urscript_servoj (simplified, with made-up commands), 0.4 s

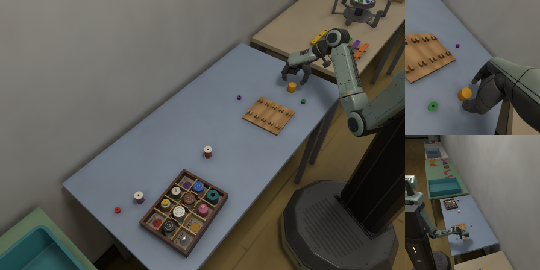R joints 101 12 115 29 -101 -41, 101 -486 62, 0 0 -100, 68 -74 0, 34, tips 20 19 148, 19 93 150, 8 52 89, -13 48 80. Torso joints 615. Base. Camera 916 355 1025, -25 -59 -77, -90 43 -4
servoj([1.7564, 0.2056, 2.0067, 0.5125, -1.7642, -0.7106])
rq_move(180)
set_thumb([0.020, 0.019, 0.148])
set_index([0.019, 0.093, 0.150])
set_middle([0.008, 0.052, 0.089])
set_ring([-0.013, 0.048, 0.080])
set_torso([0.615])
set_base([0.000, 0.000, 0.0000])

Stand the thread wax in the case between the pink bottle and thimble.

servoj([1.7515, 0.1875, 1.9850, 0.5052, -1.7265, -0.7282])
rq_move(189)
set_thumb([0.020, 0.023, 0.148])
set_index([0.019, 0.089, 0.150])
set_middle([0.007, 0.053, 0.089])
set_base([0.000, 0.000, 0.0005])
